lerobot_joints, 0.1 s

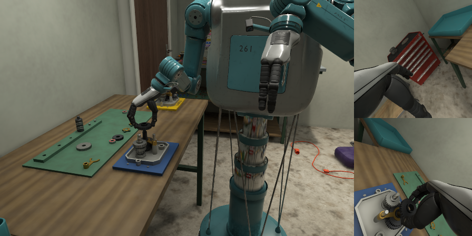R joints -14 12 2 136 -21 -100 56, 305 -359 124, 1 -2 -100, 51 -86 2, 45, tips 15 16 125, 24 76 125, 7 76 125. L joints 63 18 -54 115 32 -111 63, 468 66 316, 0 0 -100, -100 0 0, 96, tips 15 12 123, 21 -106 124, 4 -106 125. Torso joints 419. Base. Camera 1014 95 471, -85 -38 -37, -40 91 -2
{"right_j1.pos": -14.0, "right_j2.pos": 12.3, "right_j3.pos": 1.8, "right_j4.pos": 136.3, "right_j5.pos": -21.4, "right_j6.pos": -99.8, "right_j7.pos": 55.7, "right_grip.pos": 47, "right_thumb_x.pos": 15.0, "right_thumb_y.pos": 15.9, "right_thumb_z.pos": 124.5, "right_index_x.pos": 23.6, "right_index_y.pos": 76.3, "right_index_z.pos": 125.3, "right_middle_x.pos": 6.5, "right_middle_y.pos": 76.3, "right_middle_z.pos": 125.3, "left_j1.pos": 63.3, "left_j2.pos": 18.4, "left_j3.pos": -54.3, "left_j4.pos": 114.8, "left_j5.pos": 31.6, "left_j6.pos": -111.2, "left_j7.pos": 63.1, "left_grip.pos": 100, "left_thumb_x.pos": 15.2, "left_thumb_y.pos": 12.0, "left_thumb_z.pos": 123.1, "left_index_x.pos": 21.2, "left_index_y.pos": -105.7, "left_index_z.pos": 124.2, "left_middle_x.pos": 4.1, "left_middle_y.pos": -106.2, "left_middle_z.pos": 125.3, "t1.pos": 418.9, "forward.pos": 0.0, "left.pos": 0.0, "turn_left.pos": 0.0}

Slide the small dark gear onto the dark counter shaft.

{"right_j1.pos": -14.1, "right_j2.pos": 12.3, "right_j3.pos": 2.0, "right_j4.pos": 135.9, "right_j5.pos": -21.2, "right_j6.pos": -99.3, "right_j7.pos": 55.7, "right_grip.pos": 32, "right_thumb_x.pos": 16.1, "right_thumb_y.pos": 27.4, "right_thumb_z.pos": 122.3, "right_index_x.pos": 22.9, "right_index_y.pos": 70.5, "right_index_z.pos": 124.6, "right_middle_x.pos": 6.5, "right_middle_y.pos": 70.4, "right_middle_z.pos": 124.1, "left_j1.pos": 63.3, "left_j2.pos": 18.4, "left_j3.pos": -54.3, "left_j4.pos": 114.8, "left_j5.pos": 31.6, "left_j6.pos": -111.2, "left_j7.pos": 63.1, "left_grip.pos": 100, "left_thumb_x.pos": 15.2, "left_thumb_y.pos": 12.0, "left_thumb_z.pos": 123.1, "left_index_x.pos": 21.2, "left_index_y.pos": -105.7, "left_index_z.pos": 124.2, "left_middle_x.pos": 4.1, "left_middle_y.pos": -106.2, "left_middle_z.pos": 125.3, "t1.pos": 419.0, "forward.pos": 0.0, "left.pos": 0.1, "turn_left.pos": 0.0}
